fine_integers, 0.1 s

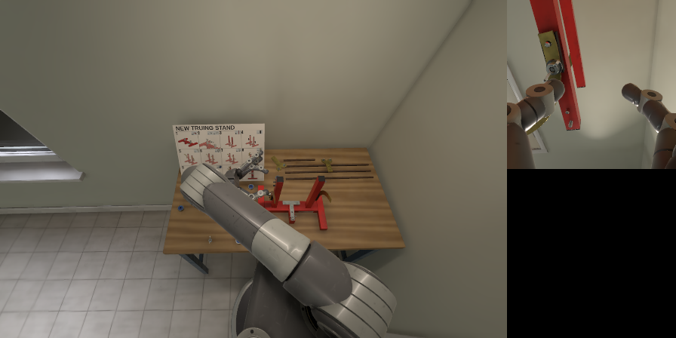R 471 230 178, 22 -98 0, 96 21 18, 69, tips 0 -45 176, 30 125 157, 0 48 178, -30 125 156. Base. Camera 9 172 980, 54 12 -83, 22 -98 0
47149,23037,17762,11399,11874,-9151,6920,0,-4486,17576,3034,12493,15669,0,4764,17808,-3034,12518,15635,0,0,0

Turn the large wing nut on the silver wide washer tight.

46048,22826,16096,11402,11856,-9213,7370,0,-4959,17577,3034,12506,15645,0,4754,17852,-3034,12554,15588,2,3,1
